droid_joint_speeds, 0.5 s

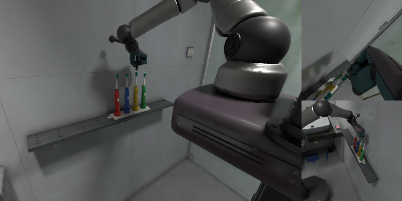R joints 36 56 56 92 76 -78 -55, 637 -132 279, 17 -20 -97, 35 -91 25, 0, tips 21 44 80, 17 48 125, 6 43 75, -10 40 66, -22 39 60. Torso joints 929. Base. Camera -24 394 415, 66 -66 -37, -69 -72 6

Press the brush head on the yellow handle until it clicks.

[-0.03, 0.06, -0.05, 0.00, -0.05, 0.02, 0.06, 1.00, 0.000, 0.000, 0.000, 0.000, 0.000, 0.000, 0.000, 0.000, 0.000, 0.000, 0.000, 0.000, 0.000, 0.000, 0.000, 0.000, 0.000, 0.000, 0.000]
